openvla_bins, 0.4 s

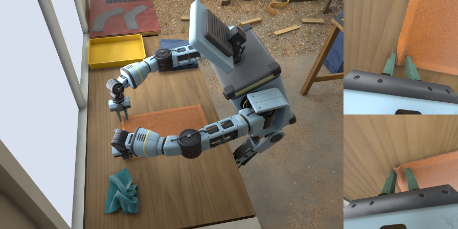R -273 20 1558, 10 79 60, 98 -20 10, 26. L -223 211 1390, 0 48 88, 97 -20 11, 27. Base. Camera 1198, 0 -66 -75

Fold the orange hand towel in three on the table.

132 127 128 131 131 125 36 132 128 129 129 132 125 35 128 128 128
